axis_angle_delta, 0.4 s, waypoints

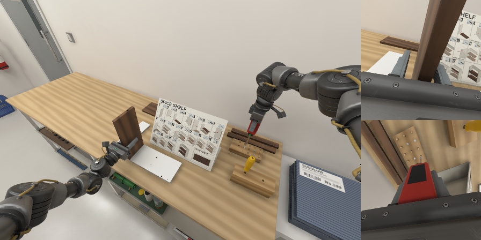R 643 -432 235, 0 -1 -100, -72 70 0, 42. L 716 204 135, 82 -57 0, -57 -82 0, 45. Base. Head -6 42. Camera 134 -9 773, 74 -7 -67, -10 -100 0

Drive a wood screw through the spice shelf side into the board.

right position: 0.0 0.1 0.1; rotation: 0.43 0.63 0.65 0.6; gripper: 3.2
left position: 0.2 -0.2 0.0; rotation: 0.86 0.05 -0.50 0.6; gripper: 0.5
base: 0.0 0.0 0.0
